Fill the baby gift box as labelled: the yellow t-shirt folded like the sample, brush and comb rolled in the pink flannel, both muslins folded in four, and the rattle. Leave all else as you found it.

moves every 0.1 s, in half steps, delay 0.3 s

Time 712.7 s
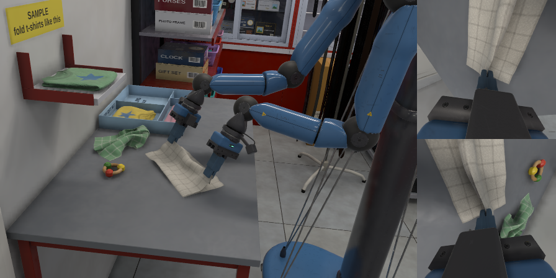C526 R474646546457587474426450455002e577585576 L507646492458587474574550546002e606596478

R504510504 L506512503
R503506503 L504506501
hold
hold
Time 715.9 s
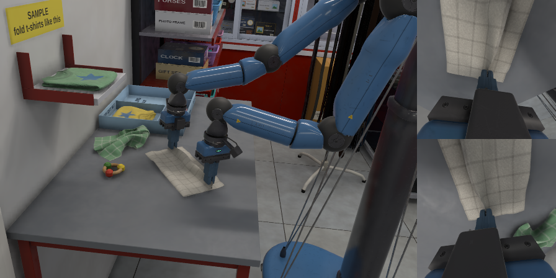C526 R475651547493600496415492448002e553570567 L508651493494600496585507552002e590598480

Re503536500 L500500500e493530502
R500500500e500528500 Le494524500
R500502500e500518500 Le496518502
Re500510500
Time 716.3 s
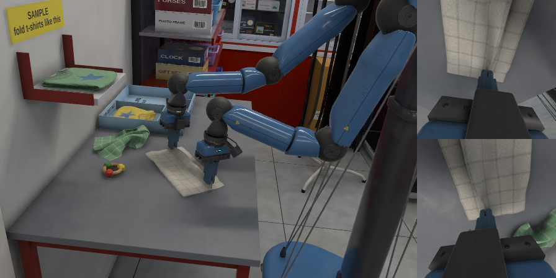C526 R475651547493600496415492448002e556583568 L508651493494600496585507552002e589608481

hold
hold
hold
hold
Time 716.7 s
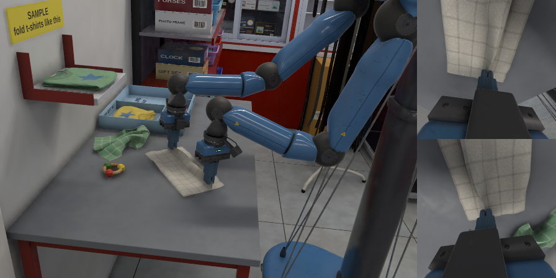C526 R475651547494600496415492448002e556586568 L508651493494600496585507552002e588610481

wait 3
R504492501501500499500 L504494501501500499500
R507484504503500497500 L506488503
R509482505501500496500 L507482504501500499500
R509482505501500496500 L509480505503500497500
R507484507503500497500 L507484504501500496500
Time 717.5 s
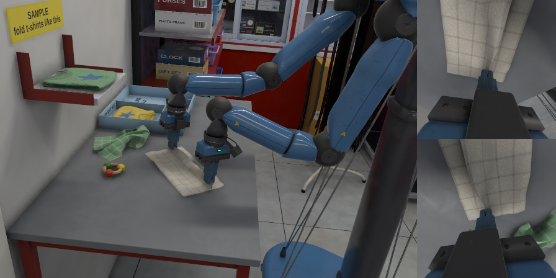C526 R475650547494600496415493448002e556586568 L508650493494600497585506552002e588610481

R504488504503500497500 L504490504501500496500
R504498501 L503500503
R503508500501500499500 L501508501501500499500
R501514501503500497500 L501514501501500499500
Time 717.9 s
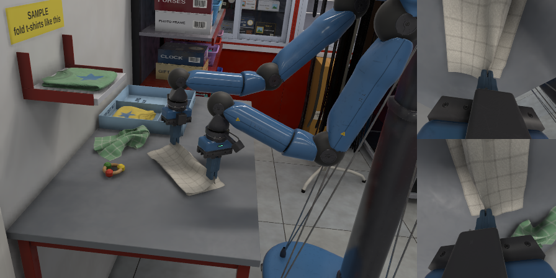C526 R477646548497600498415496448002e556586568 L510647494497600498585504552002e587610481

R500516500 L500516500501500499500
R499514499 L499516499501500499500
R496512496501500499500 L496512496501500499500
R491512495 L493512493
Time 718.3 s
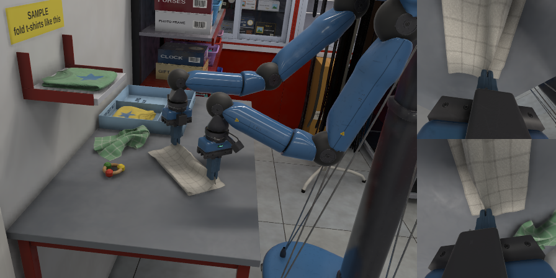C526 R477648548499600499415498448002e556585568 L510648495498600499585502552002e587610481

R490512493 L490512493501500499500
R490510493499500499500 L490510493
R493506496 L493506496
R496502499500500500500 L496502499
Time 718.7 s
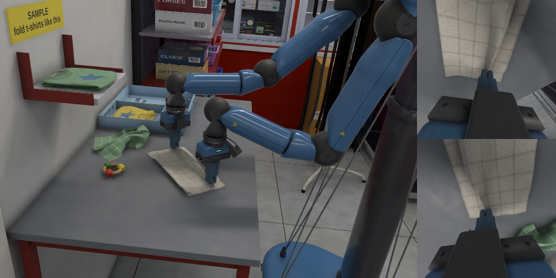C526 R476651547500600500415500448002e552581567 L509652494499600500585501552002e586610481

L500500500
hold
hold
hold
